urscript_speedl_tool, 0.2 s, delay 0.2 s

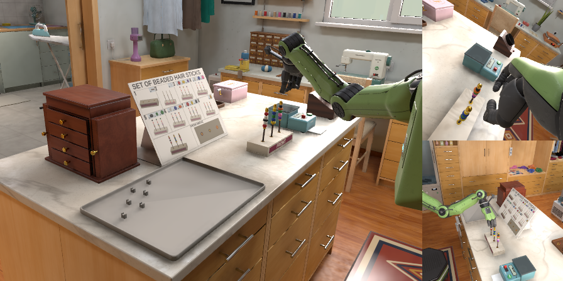R 294 335 1391, -12 99 7, 53 0 85, 9, tips 17 30 106, 18 64 108, 6 43 74, -10 40 66. Base. Camera 551, 1 36 93, 100 -4 0

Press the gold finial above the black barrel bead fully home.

speedl(in_tool([0.008, 0.088, 0.051, 0.02, -0.23, -0.57]), a=5)
rq_move(230)
set_thumb([0.000, 0.000, 0.000])
set_index([0.000, 0.000, 0.000])
set_middle([0.000, 0.000, 0.000])
set_ring([0.000, 0.000, 0.000])
set_base([0.000, 0.000, 0.00])
